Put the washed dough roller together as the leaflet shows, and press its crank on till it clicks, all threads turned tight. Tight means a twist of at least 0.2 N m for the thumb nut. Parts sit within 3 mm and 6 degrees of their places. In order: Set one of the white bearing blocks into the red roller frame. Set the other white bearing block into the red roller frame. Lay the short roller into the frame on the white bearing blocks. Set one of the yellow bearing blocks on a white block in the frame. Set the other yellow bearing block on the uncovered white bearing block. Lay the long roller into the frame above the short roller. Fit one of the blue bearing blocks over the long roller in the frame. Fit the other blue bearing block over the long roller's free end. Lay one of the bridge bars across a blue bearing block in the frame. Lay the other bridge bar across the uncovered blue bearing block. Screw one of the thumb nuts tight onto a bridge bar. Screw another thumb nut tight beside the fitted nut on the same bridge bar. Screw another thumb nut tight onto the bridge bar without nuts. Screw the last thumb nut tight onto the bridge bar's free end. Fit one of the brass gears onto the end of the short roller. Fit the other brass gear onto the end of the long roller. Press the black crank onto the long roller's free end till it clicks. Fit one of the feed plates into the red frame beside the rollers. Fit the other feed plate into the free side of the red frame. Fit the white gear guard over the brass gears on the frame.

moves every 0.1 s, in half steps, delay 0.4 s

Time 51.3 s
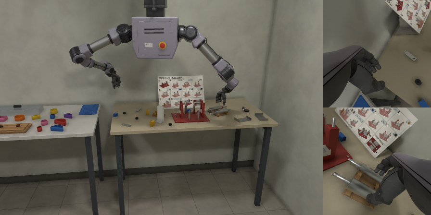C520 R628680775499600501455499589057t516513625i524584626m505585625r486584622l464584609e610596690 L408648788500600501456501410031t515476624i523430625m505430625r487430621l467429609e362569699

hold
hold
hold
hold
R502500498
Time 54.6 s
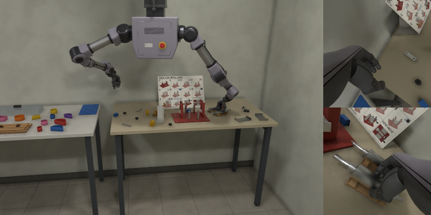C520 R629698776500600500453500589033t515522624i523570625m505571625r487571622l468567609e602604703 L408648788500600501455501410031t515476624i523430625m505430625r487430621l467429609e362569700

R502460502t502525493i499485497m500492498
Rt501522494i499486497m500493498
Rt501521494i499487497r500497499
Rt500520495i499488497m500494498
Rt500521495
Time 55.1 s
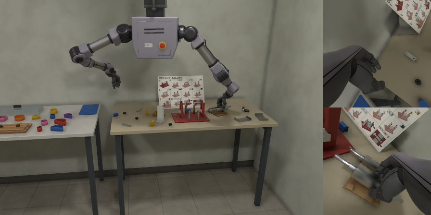C520 R629689776500600500454500589034t516522624i523571626m505571625r487570622l468566610e605601696 L408648788500600501455501410031t515476624i523430625m505430625r487430621l467429609e362569700

Rt501525493i499486496m500493498l500498500
R498486500t501528492i499485496l500498500
R494464499m500492498l500498500
R481438494498504500500t502530491i499484496l500498499
R462420488498508500500l500498499
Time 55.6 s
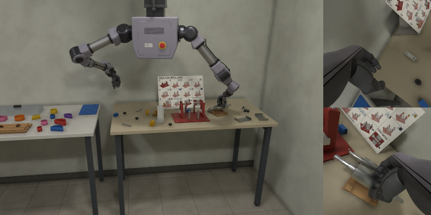C520 R629687776500600500454500589034t515521625i523570626m505570625r487570622l468566610e606600695 L408648788500600501455501410031t515476624i523430625m505430625r487430621l467429609e362569700

R442412483500510500500t502529491l499498500
R429414480500512500500t502528492i499485496l499500500
R421422479500512502500
R413430478500514504500t502526492i499486496m500493497l499499500
R408438475500516504500t502525493m500493498l499499500
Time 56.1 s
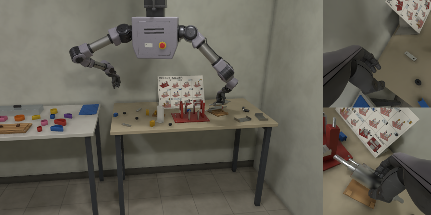C520 R626676775500600499456501590034t515521624i523570626m505570626r487570622l468566609e611594686 L408648788500600501455501410031t515476624i523430625m505430625r487430621l467429609e362569700

R402448473500516502500i499487496l499499500
R398460474500516502500l499499500
R394470472500516502500l499499500
R396486472500514500500t502527492i499486496l499499500
R396502472500514500500l499499500
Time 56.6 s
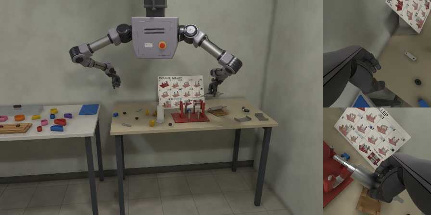C520 R605657769500600499467501594034t515521624i523570626m505570625r487570622l468566609e617580670 L408648788500600501455501410031t515476624i523430625m505430625r487430621l467429609e362569700

R400526474500512502500t502528492i499485496m500492497l499499500
R415554476498510502500l499499500
R442570485l499499500
R469576494500502500500l499499500
R492578499l499499500
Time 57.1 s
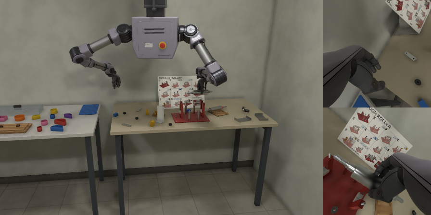C520 R579652761500600500480500598034t515521624i523570625m505570626r487570622l468566609e585600657 L408648788500600501456501410031t515476624i523430625m505430625r487430621l467429609e362569699

R502574500l499499500
R502564500l499499500
R500548500l498499500
R500534500l498499500
R500522500l498499500
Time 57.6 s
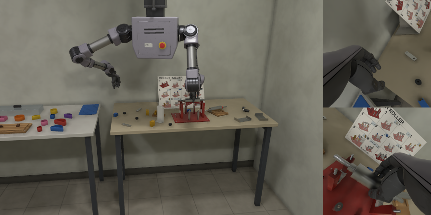C520 R566669758500600500485500599034t515521624i523570625m505570625r487570622l468566609e552609657 L408648788500600501456501410031t515476624i523430625m505430625r487430621l467429609e362569699

R500512500l498499500
Rl498499500
Rl498499500
Rl498499500
Rl498499500
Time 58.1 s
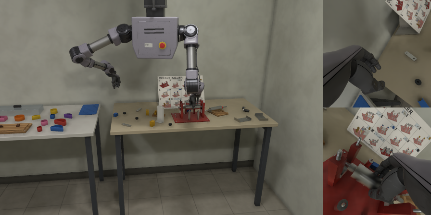C520 R566682758499600500485500599034t515521624i523570625m505570625r487570622l468566609e551611660 L408648788500600501455501410031t515476624i523430625m505430625r487430621l467429609e362569700

R500500500500502498500l498499500
R500504502499502494500l498499500
R498508502501502494500l498499500
R500508502501500494500l498499500
R500508498l498499500
R500506500500500496500l498499500
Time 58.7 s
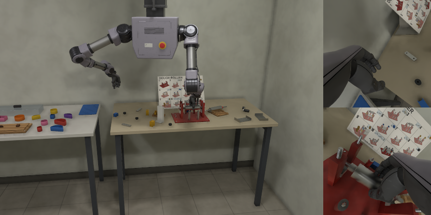C520 R566683758500600500486500599034t515521624i523570625m505570625r487570622l468566609e550611660 L408648788500600501455501410031t515476624i523430625m505430625r487430621l467429609e362569700

R498506500l498499500
R496506500l498499500
R498504498l498499500
R500504500500500504500l498499500
R502504500501500506500l498499500
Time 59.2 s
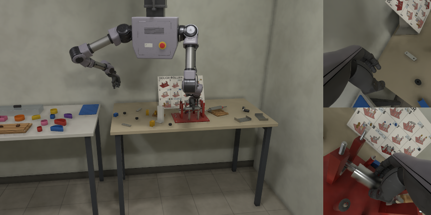C520 R566686758505600500486500599034t515521624i523570625m505570625r487570622l468566609e547611661 L408648788500600501455501410031t515476624i523430625m505430625r487430621l467429609e362569700

R504504502499500508500l498499500
R502504502499500506500l498499500
Rl498499500
Rl497499500
Rl497499500
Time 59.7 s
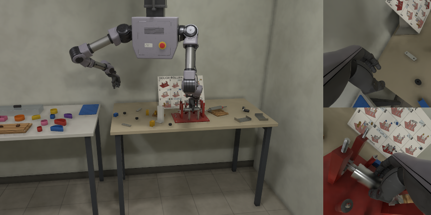C520 R565688758503600500486500599034t515521624i523570625m505570625r487570622l468566609e548611662 L408648788500600501455501410031t515476624i523430625m505430625r487430621l467429609e362569700

Rl497499500
Rl497499500
Rl497499500
R500500500l497499500
Rl497499500
Rl497499500
Rt501529491l497499500
Rl497499500
R500502500t501522494i499489497m500494498r500498500l498499500
Rt500507499i500496500m500498500r500499500l499500500
R500502500500502500500t500499500i500501500m500501500r500501500
Rl500501500
R500502498500500500500i500501500m500501500r500501500l500501500
Rt501500500i500501500m500501500r500501500l500502500
Rt500498500i500503500m500503500r500503500l499504500
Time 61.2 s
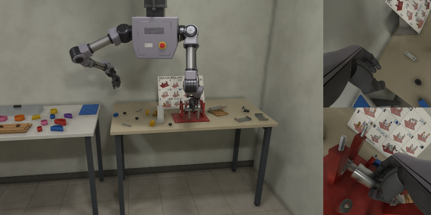C520 R565688758500600500486500599035t515520625i523571626m505571626r487571622l468567609e549612662 L408648788500600501455501410031t515476624i523430625m505430625r487430621l467429609e362569700

Rt500494500i501507500m500506500r499506500l498509500
R500496500m500507500r499507500l498511500
R500478500t500497500m500504500
R500454500r500502500
R500426500t500501500
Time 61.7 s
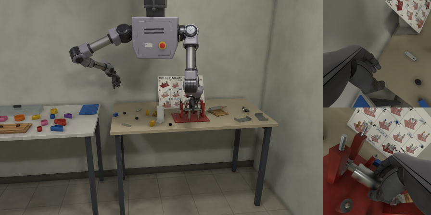C520 R565689758500600500487500599041t515518625i523574626m505574626r487574622l467571609e549612662 L408648788500600501455501410031t515476624i523430625m505430625r487430621l467429609e362569700

R500408502
R500398502
R500398500
R500410500
R500430500
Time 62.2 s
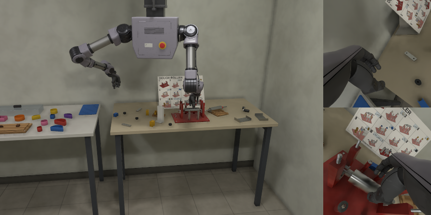C520 R565677758500600500487500599050t515514625i523579626m505579626r486579622l465580609e549610659 L408648788500600501455501410031t515476624i523430625m505430625r487430621l467429609e362569700

R500462502
R500484500
hold
hold
hold
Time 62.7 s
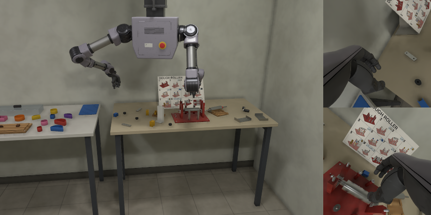C520 R565656758501600500487500599050t515514625i523579626m505579626r486579622l465580609e551608656 L408648788500600501455501410031t515476624i523430625m505430625r487430621l467429609e362569700

B496505503
B490514509
R496502498 B483526516
B476537522
B471545526
B466550530
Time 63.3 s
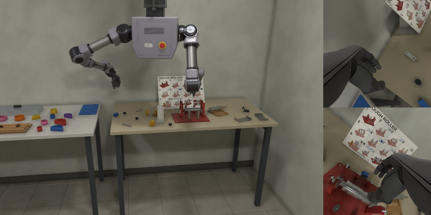C520 R564655758500600500486500599050t515514625i523579626m505579626r486579622l465580609e551608656 L407648787500600501456501410031t515476624i523430625m505430625r487430621l467429609e361569699

B464553533
B461557535
B462556535
B464553533
B468548530
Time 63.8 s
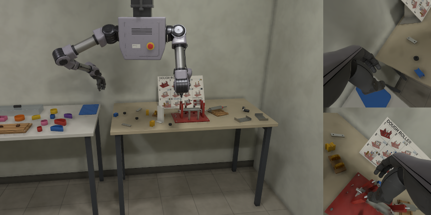C520 R537655752500600500478500597050t515514625i523579626m505579626r486579622l465580609e534608650 L377648768500600501464501407031t515476624i523430625m505430625r487430621l467429609e342569678

B472542526
B478533520
B484523514
B492512507
hold
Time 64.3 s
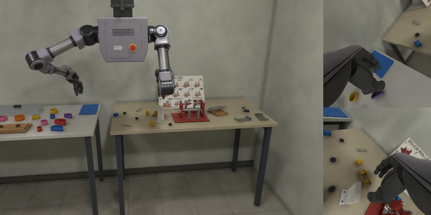C520 R501655741500600500466500594050t515514625i523579626m505579626r486579622l465580609e510608639 L341648737500600501475501403031t515476624i523430625m505430625r487430621l467429609e316569644

hold
hold
hold
hold
hold
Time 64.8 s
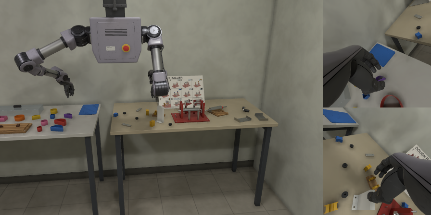C520 R491655736500600500463500593050t515514625i523579626m505579626r486579622l465580609e501608634 L331648728500600501478501402031t515476624i523430625m505430625r487430621l467429609e307569630

R492512519498490500500t500502500i500497500m500497500r500498500l500498500
R481526538496478500500t500505500i499495500m500495500r500495500l501495500
R473536557494462499500t500505500i499494500m500494500
R468542562490448499500t500505500i500495500m500495500r500495500l501495500
R470542565488438499500t500501500i500498500m500499500r500496500l501496500
